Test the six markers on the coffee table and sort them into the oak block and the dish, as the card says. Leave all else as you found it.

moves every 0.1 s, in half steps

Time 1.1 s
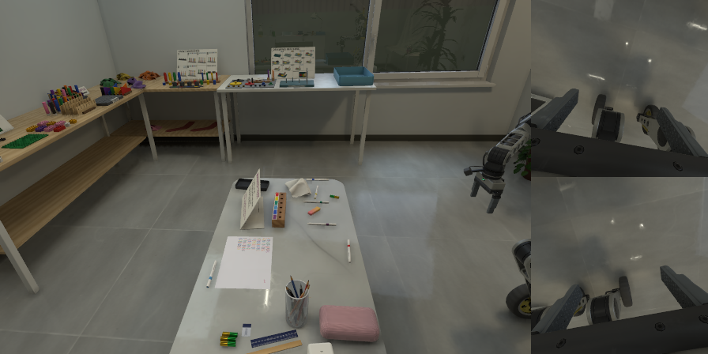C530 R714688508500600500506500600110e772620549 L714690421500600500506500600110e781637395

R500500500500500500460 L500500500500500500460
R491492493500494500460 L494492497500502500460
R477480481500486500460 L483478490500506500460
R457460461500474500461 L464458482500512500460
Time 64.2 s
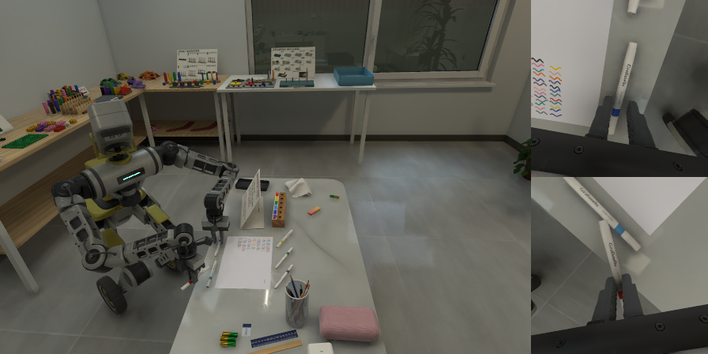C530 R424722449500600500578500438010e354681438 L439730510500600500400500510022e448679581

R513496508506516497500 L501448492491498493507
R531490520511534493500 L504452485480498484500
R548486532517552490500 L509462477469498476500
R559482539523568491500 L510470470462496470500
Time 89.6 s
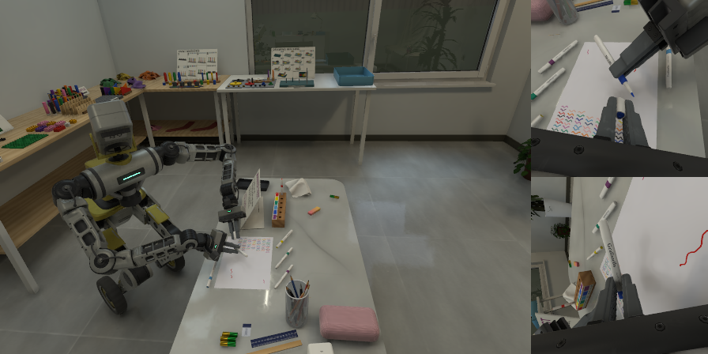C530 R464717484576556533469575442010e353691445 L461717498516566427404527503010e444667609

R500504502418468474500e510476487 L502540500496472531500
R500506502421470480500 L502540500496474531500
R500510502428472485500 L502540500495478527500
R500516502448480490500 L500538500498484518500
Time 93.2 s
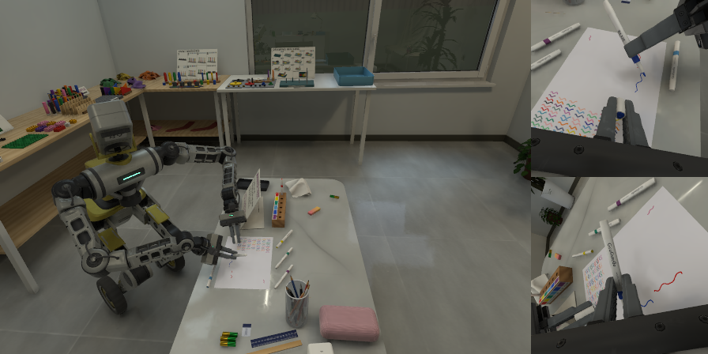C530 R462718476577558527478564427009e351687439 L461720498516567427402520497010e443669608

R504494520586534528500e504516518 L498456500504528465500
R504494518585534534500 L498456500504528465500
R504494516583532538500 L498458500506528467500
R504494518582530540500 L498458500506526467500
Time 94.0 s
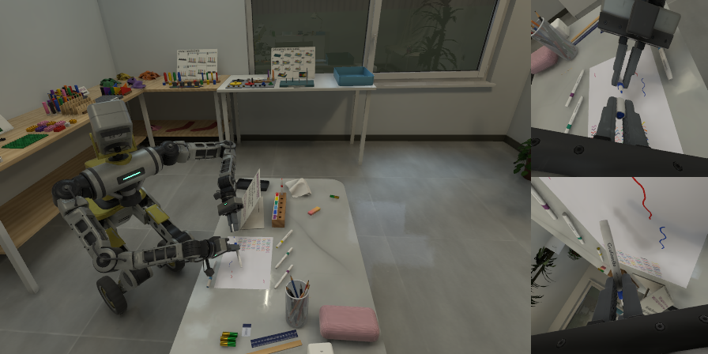C530 R463715484566550557427562530009e355692448 L460704497519564425426559532010e444662610

R499492510511504507500 L503500492
R499496504 L501504496
L500502498
hold
hold
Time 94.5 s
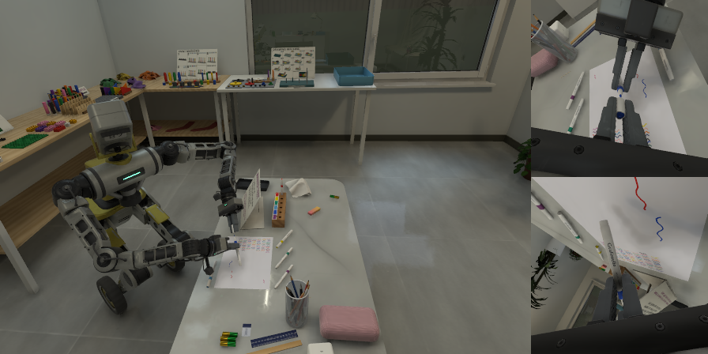C530 R463714485565549557427560532009e355692448 L460705496518564425426559532010e445662609

R500498502 L502502498
R499496504 L501504496
R497492508 L501508492500500498500
R497490510e499494492 L503510490
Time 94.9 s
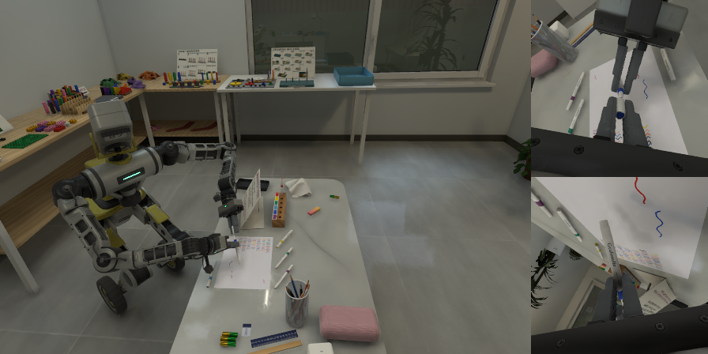C530 R463713487565549557427560532009e355692448 L461706495519563425427560532010e445663608

R498490512 L502510488
R498490512 L504510487
R496490515 L505510489
R496492513 L503510490
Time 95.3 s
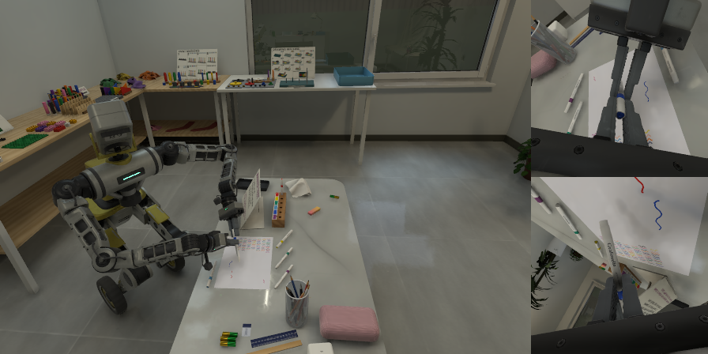C530 R462711488566550556427560532009e355691447 L461708493519563425427560532010e446665606

R496488515 L503508492
R496486519 L505508491
L505508491
R498490518 L505508493
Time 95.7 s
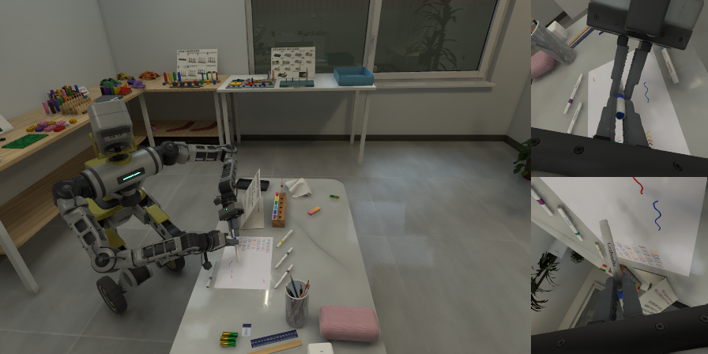C530 R462711488566551555427560533009e355691446 L461708492519563425427560533011e446665605

R499494512 L504502500
R499498508 L500498504
R499500504 L500498502
hold
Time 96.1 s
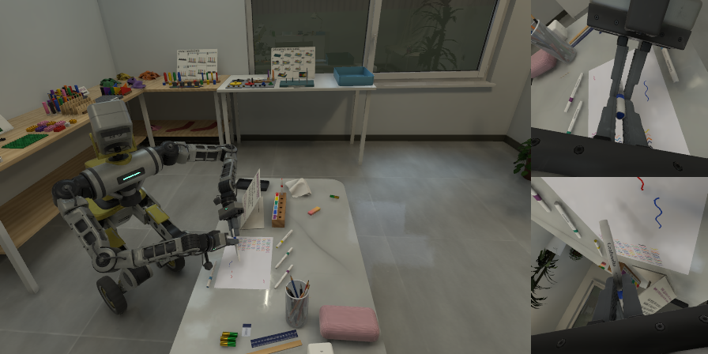C530 R462711488566549557427560532009e355691447 L461708493519564425427560532010e446665606

R500500500
hold
R500500500500500500519
hold
hold
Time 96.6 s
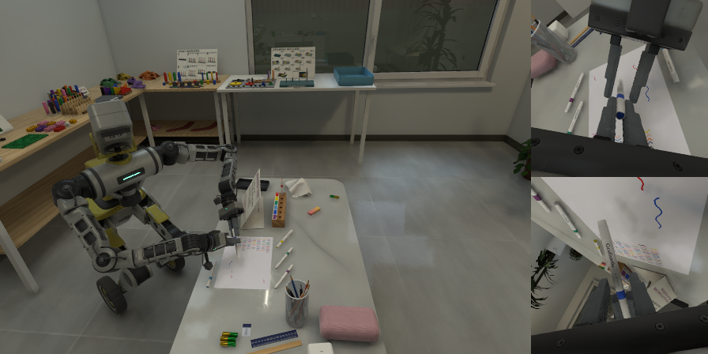C530 R462711488566550557427560532028e355691447 L461707493519563425427560532010e446665606

hold
R498498498
R491494493
R484488488 L500500502500500502500
R477482479 L509494505503496506500
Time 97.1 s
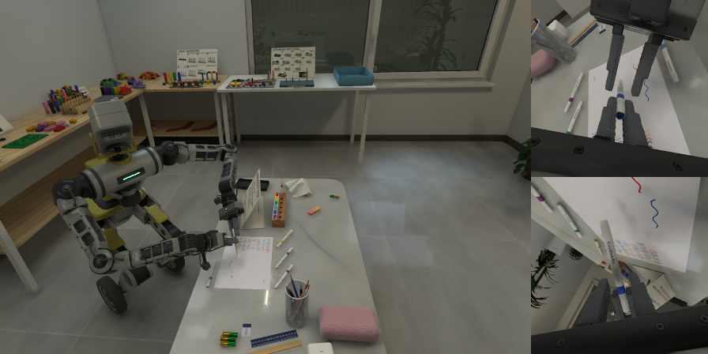C530 R460709487566550557427560532028e353691445 L461708493519564425426559532010e446665606

R473478475 L522488511507492509500
R477484479 L541478523514486518500e508474497
R487490490 L561468535522478528500e511466493
R496496497 L572462547526472531500
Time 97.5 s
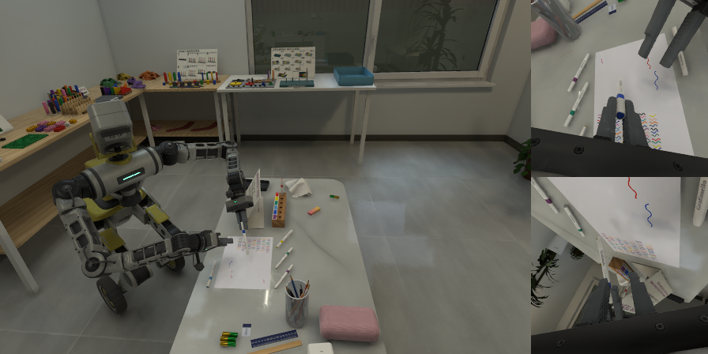C530 R456706483566549557427560532028e349691441 L472702499517575436414543528010e447660605

L574462557528468533500
L575466567528464533500
L574470576530462531500
R500500500 L571474584532462528500
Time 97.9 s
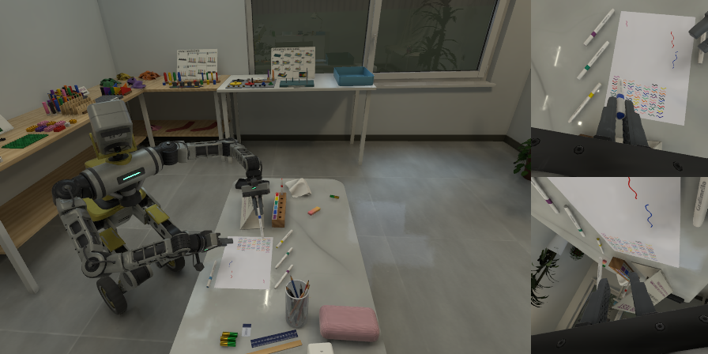C530 R456706483566549557427560532028e349691441 L488695515511590458402516509010e449655602

L568480590531460524500
L565486601533458522500
L564490609535458520500
L560494611534460516500e508478483
